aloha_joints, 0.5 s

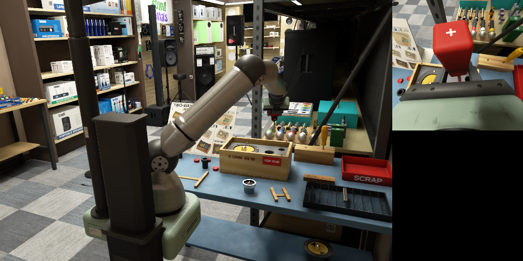R joints 60 46 51 85 -6 22 -41, 718 -234 282, 74 17 -65, 23 -97 1, 44. Torso joints 547. Base. Camera -688 -463 655, 86 40 -31, 40 -91 -4
[1.042, 0.807, 0.893, 1.490, -0.100, 0.376, -0.709, 0.40, 0.547, 0.000, 0.000, 0.000]

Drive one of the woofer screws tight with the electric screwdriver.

[1.287, 0.775, 1.162, 1.823, -0.078, 0.320, -0.875, 0.31, 0.547, 0.000, 0.000, 0.000]
